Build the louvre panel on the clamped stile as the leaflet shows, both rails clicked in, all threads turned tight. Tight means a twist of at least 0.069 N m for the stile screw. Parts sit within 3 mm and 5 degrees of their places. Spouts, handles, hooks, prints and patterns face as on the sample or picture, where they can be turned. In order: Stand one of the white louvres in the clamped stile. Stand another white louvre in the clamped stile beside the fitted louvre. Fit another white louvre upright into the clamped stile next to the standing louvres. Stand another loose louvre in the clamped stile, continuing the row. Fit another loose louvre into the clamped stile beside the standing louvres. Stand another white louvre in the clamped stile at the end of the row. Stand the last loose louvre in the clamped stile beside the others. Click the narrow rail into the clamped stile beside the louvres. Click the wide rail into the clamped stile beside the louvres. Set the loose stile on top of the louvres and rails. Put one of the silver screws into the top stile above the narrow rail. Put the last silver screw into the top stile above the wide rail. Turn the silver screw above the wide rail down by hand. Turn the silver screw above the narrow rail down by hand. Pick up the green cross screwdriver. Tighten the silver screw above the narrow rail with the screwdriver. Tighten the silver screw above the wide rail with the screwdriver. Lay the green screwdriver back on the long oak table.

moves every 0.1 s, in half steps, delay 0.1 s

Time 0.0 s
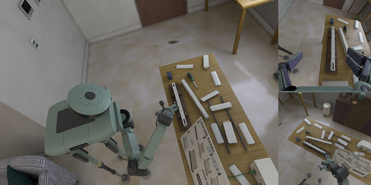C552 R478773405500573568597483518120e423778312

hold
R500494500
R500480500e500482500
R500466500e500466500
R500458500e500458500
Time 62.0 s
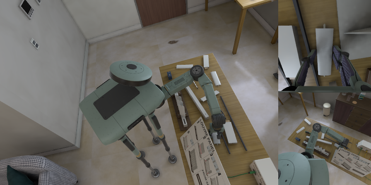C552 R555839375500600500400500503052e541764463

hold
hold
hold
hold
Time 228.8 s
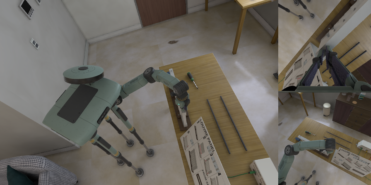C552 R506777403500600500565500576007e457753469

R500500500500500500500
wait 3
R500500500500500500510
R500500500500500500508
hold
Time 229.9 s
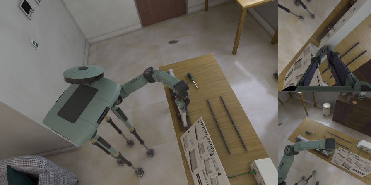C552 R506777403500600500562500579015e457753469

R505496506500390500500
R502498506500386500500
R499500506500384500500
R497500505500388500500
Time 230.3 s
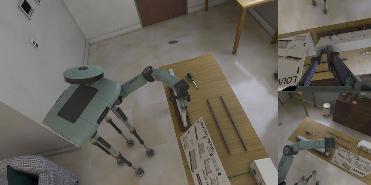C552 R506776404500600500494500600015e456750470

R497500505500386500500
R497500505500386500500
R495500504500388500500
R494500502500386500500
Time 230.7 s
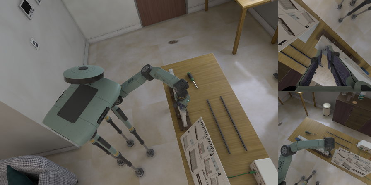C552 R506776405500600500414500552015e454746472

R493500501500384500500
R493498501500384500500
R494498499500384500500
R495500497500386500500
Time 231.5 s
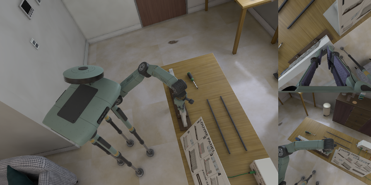C552 R503776404500600500465500406015e450740473

R499500493500386500500
R501502494500386500500e502502496
R502500496500426500500e506510498
R502500499500472500500
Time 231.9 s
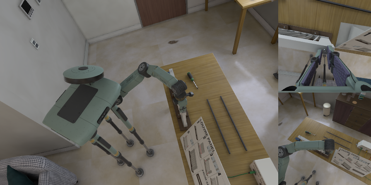C552 R503777403500600500545500411015e451741472

R500500500500494500500
hold
hold
hold
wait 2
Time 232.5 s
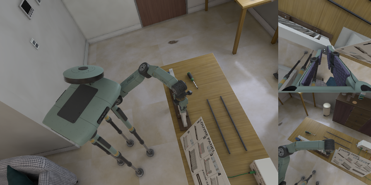C552 R503777403500600500550500413015e451741472

R499500498500500500485
R500500500
hold
hold
hold
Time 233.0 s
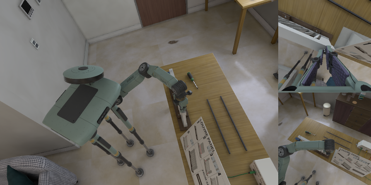C552 R503777403500600500550500413008e451741472

hold
hold
hold
R500500503500548500500
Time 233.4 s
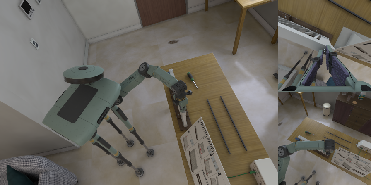C552 R503777403500600500550500413007e451741472

R499500506500598500500
R501500507500618500500
R500500497500460500500
hold
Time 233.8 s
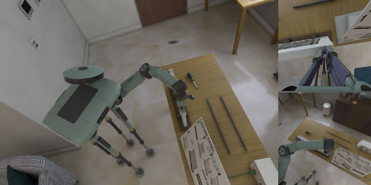C552 R503777404499600500496500400007e453744473

hold
hold
R500500500500500500500
R500500500500510500500
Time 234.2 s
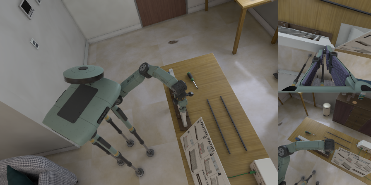C552 R503777403500600500534500406007e452742472

R498500501500530500500
R498500501500538500500
hold
R500500500
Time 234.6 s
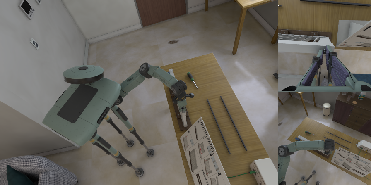C552 R503777403500600500515500401007e452743473

R500500500500502500500
hold
hold
R498500501500522500500
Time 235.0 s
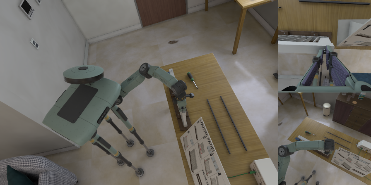C552 R503777403500600500514500401007e452743473

R500500503500542500500
R500500503500530500500
hold
R500500500
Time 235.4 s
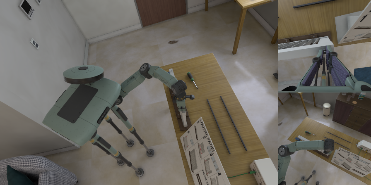C552 R503777404500600500495500400007e452744473

hold
R500500500500504500500
R501500502500522500500
R501500502500538500500
R500500503500530500500
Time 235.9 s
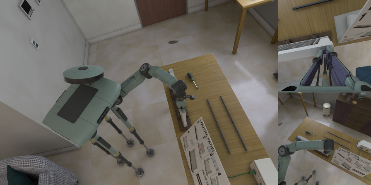C552 R503777404500600500488500401007e453744473

hold
R500500500
hold
R500500500501504502500
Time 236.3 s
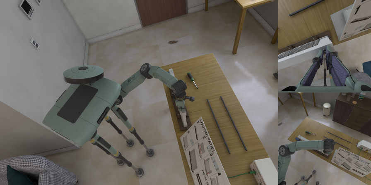C552 R503777404500600500475500403007e453745473

R501500502501522502500
R500500503500538500500
R500500503500530500500
R500500500500512500500
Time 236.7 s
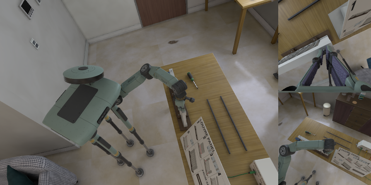C552 R503777404499600500461500408008e453746473

R500500500
hold
R500500500500500500510
R500500500500500500507
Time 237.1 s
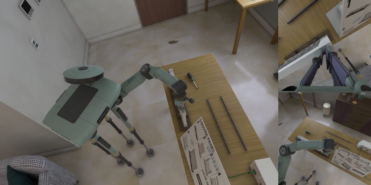C552 R503777404499600500456500410008e453746473

hold
hold
hold
hold
R498488504500500500504
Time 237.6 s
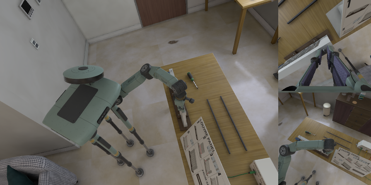C552 R503777404499600500456500410015e453746473

R498476514500496500500
R497470544500468500500
R492474573500440500500
R490482593500428500500
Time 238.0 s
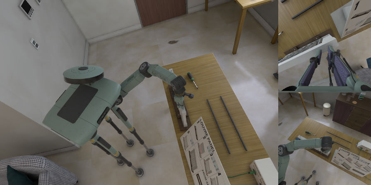C552 R503772411500600500472500404019e452743476

R489488598500426500500
R489492601500426500500e459490577
R488496603500424500500
R488498603500424500500
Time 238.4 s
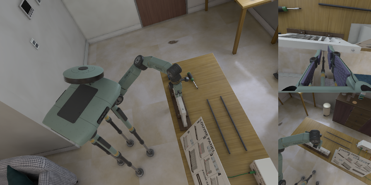C552 R500769433500600500528499404019e443740492

R489498601501426502500
R489500601501426502500
R489502601500426500500e459510554
R489502601500426500500e460518553
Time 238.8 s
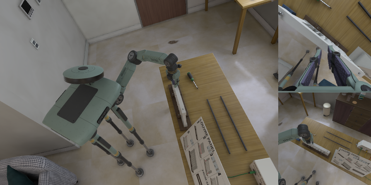C552 R497769455500600500576500435019e431737506

R490504603501426502500e454504545
R489504601501424502500
R489506601500424500500
R488510597500426500500e454502532
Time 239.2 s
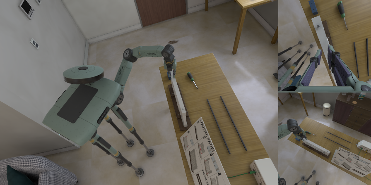C552 R495770478500600500599500487019e421738517

R489512586501428502500e470520532
R495514563501426502500e478512520
R498514535500432500500e481496508
R497508515500456500500
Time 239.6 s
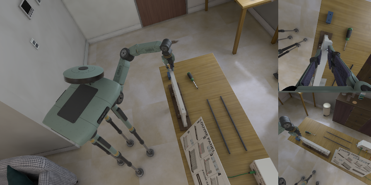C552 R493773495500600500591500541019e413740523

hold
hold
hold
hold
hold
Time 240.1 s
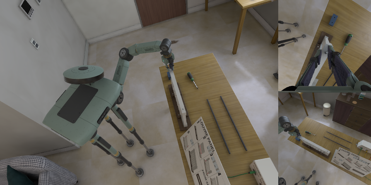C552 R493773496500600499585500552019e411739524

hold
R512506493501462502500
R521510488503430500500
R515510490503448500500
R505510496500482500496
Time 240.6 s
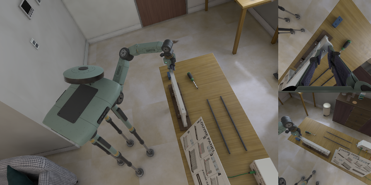C552 R496775494499600501563500577019e413736521

R500508500
R500504500500500500483
hold
R500500500
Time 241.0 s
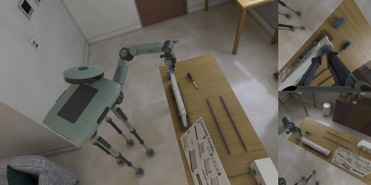C552 R496776494499600501562500578009e413737521

hold
hold
hold
hold
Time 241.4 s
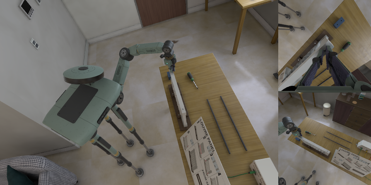C552 R496776494499600501562500578008e413737521

hold
R499500498500550500500
R495500497500600500500
R493500498500614500500e511536520
